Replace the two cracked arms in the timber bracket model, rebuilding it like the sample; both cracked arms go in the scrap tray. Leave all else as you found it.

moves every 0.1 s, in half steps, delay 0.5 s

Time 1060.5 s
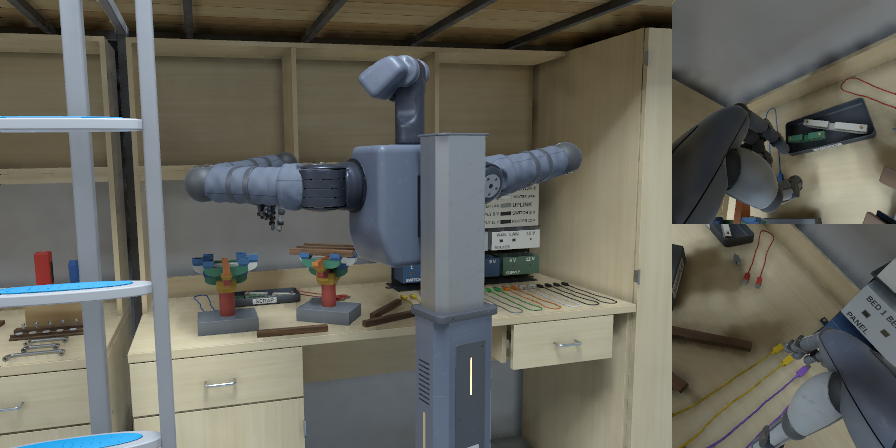C507 R577582691490596475434512574096t515488623i521606624m504606625r487607622l472604602e662503647 L452552682500600500555500417016t515475624i516431625m506457574r490460566l479461560e414514595

hold
B499500499
B493500494
B481500485
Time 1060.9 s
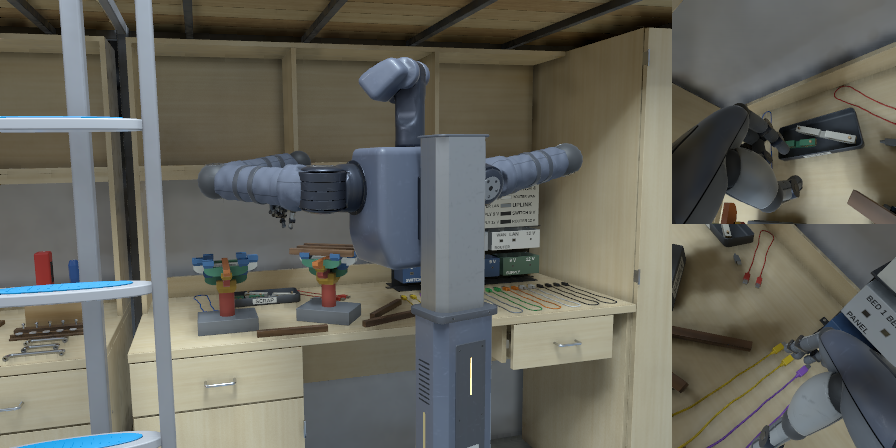C507 R577582691490596475434512574096t515488623i521606624m504606625r487607622l472604602e662504646 L458551688500600500558500419016t515475624i516431625m506457574r490460566l479461560e420513605

B467501475
L509492492 B454501468
R506496491 B445501462
B440502456
R500498497 L499500498 B438502451
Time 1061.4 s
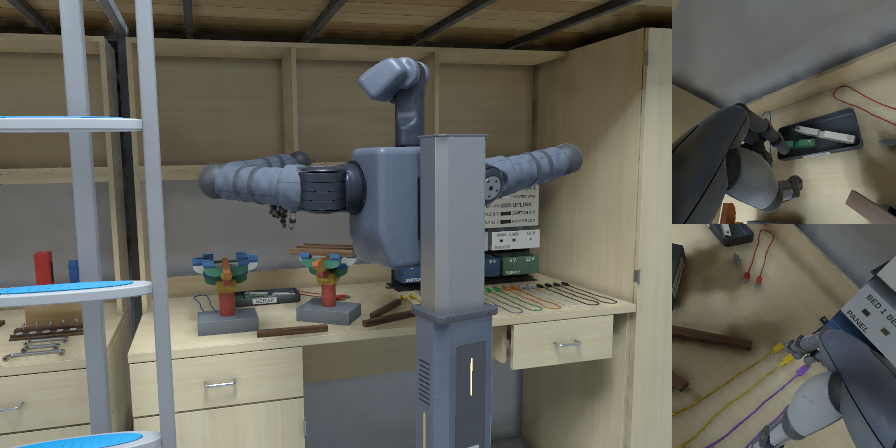C507 R579583689490596475435513575096t515488623i521606624m504606625r487607622l472604602e666504640 L460552688500600499557499418016t515475624i516431625m506457574r490460566l479461560e423513606

B439502452
B443502456
B451502460
R497500503 B461501469
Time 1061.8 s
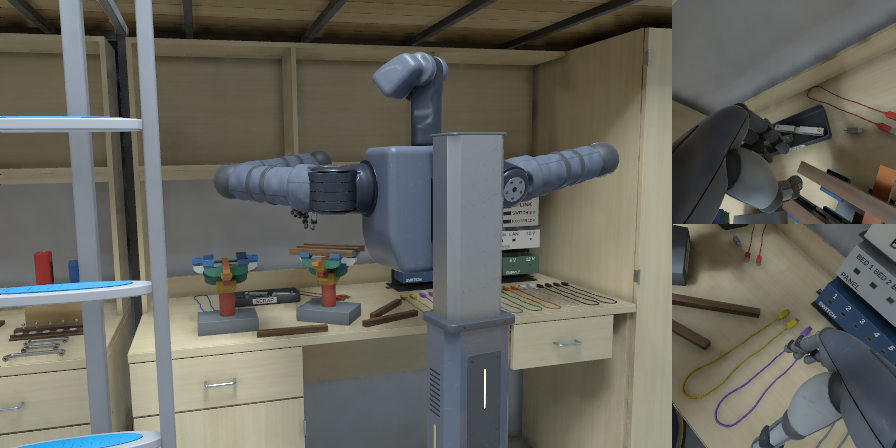C507 R601582666486596476444512582096t515488623i521606624m504606625r487607622l472604602e682504605 L482551677500600500547500412016t515475624i516431625m506457574r490460566l479461560e436513600

B474500480
L493504508 B488500491
R495502506
R496502507
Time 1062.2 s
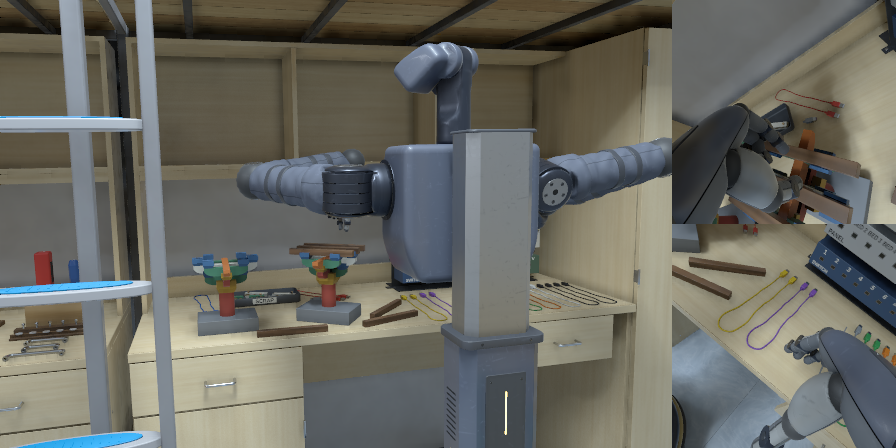C507 R622582637483596478454512588096t515488623i521606624m504606625r487607622l472604602e692503573 L506551663500600500536500407016t515475624i516431625m506457574r490460566l479461560e448513594

L499502502
hold
hold
hold
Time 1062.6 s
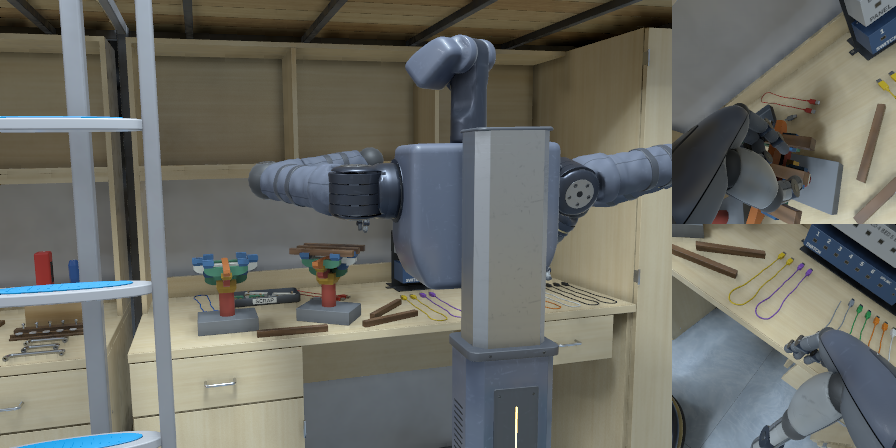C507 R630582620482596480460512591096t515488623i521606624m504606625r487607622l472604602e697504553 L516551654500600500530500405016t515475624i515431625m506457574r490460566l479461560e454513588

hold
L505502507500496500500
L511502512500490500500
L520504519500480500500
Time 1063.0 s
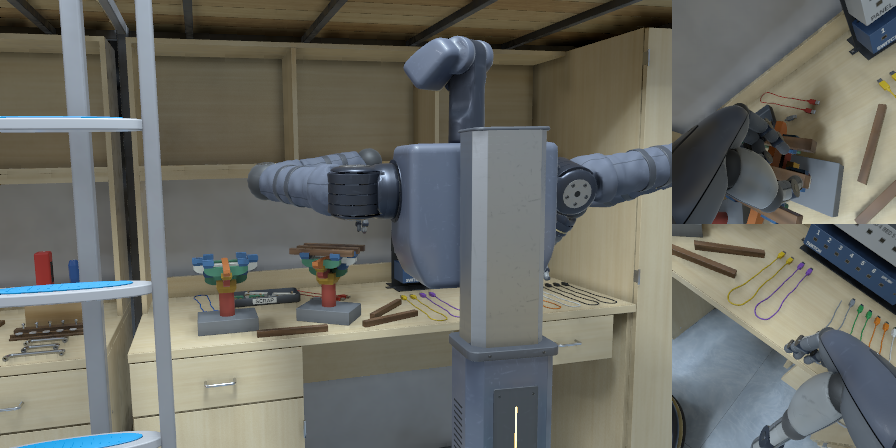C507 R630582621482596479460512591096t515488623i521606624m504606625r487607622l472604602e697504553 L516551655500600500530500405016t515475624i516431625m506457574r490460566l479461560e455513589

L528508529500470500500
L536510538500466500500
L538510542500464500500
L536510541502462501500
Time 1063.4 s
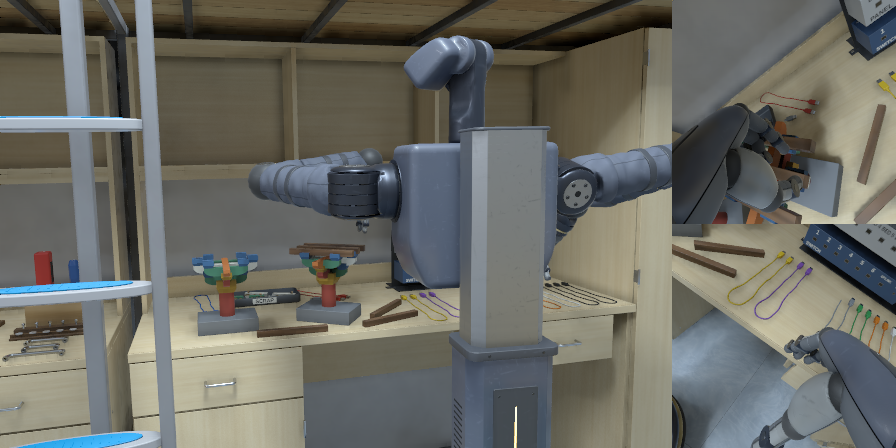C507 R630582621482596479460512591096t515488623i521606624m504606625r487607622l472604602e697504552 L517551655500600500531500405016t515475624i516431625m506457574r490460566l479461560e455513589

L536510541502462501500
L536514541500462500500
L538520539500462500500
L535538537502464501500e587514518
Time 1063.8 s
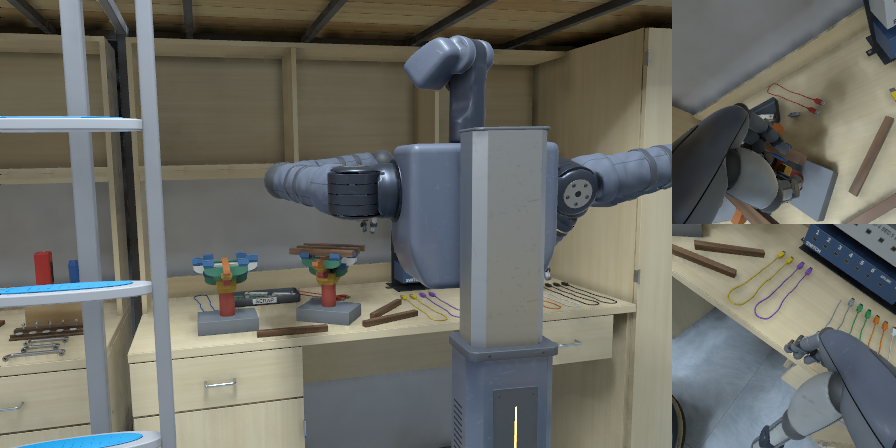C507 R630582621482596479460512591096t515488623i521606624m504606625r487607622l472604602e697504552 L523553663500600499551499414016t515475624i515431625m506457574r490460566l479461560e470513598

L530556533502470501500e579522514
L518566523500480500500e556532505
L509570511500490500500e528532500
L502566504e510530498
